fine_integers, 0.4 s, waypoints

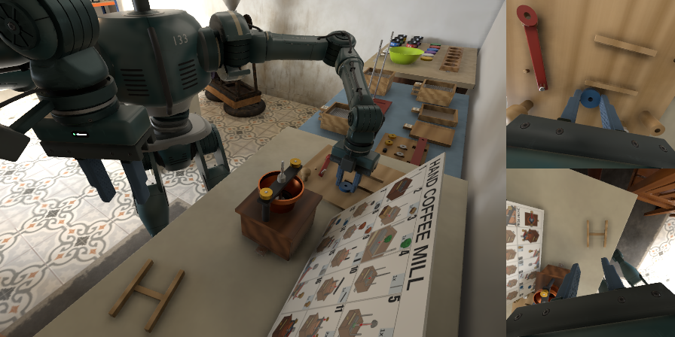R 496 -118 273, 0 -1 -100, -50 -86 1, 40. L 420 404 23, -1 1 -100, 91 41 0, 34. Base. Camera 804 -62 512, -72 32 -62, 42 91 -2
49617,-11825,27271,30264,-8164,-19,3956,41950,40361,2291,-16975,-26300,-38,3404,0,0,0

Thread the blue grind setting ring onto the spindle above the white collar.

49607,-11804,27330,30264,-8165,-19,3956,42100,39670,6291,-15689,-27077,-27,11,-28,29,-5
